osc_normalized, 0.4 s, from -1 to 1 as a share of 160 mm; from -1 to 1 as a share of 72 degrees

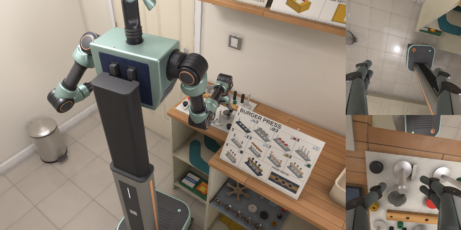R 462 -245 72, 0 0 -100, 0 100 0, 71, tips 0 -45 146, 12 43 147, -12 43 147. L 210 287 126, 1 -1 -100, 0 -100 1, 126, tips 0 75 145, 12 -74 147, -12 -74 147. Base. Camera -793 -616 1203, 65 36 -66, 46 -89 -3

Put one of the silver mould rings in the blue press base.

[0.028, -0.031, -0.022, 0.003, 0.003, 0.000, -0.12, 0.000, 0.000, 0.000, 0.000, 0.000, 0.000, 0.000, 0.000, 0.000, 0.030, -0.033, 0.003, 0.003, 0.003, 0.000, -1.00, 0.000, 0.000, 0.000, 0.000, 0.000, 0.000, 0.000, 0.000, 0.000, 0.260, -0.248, 0.034]
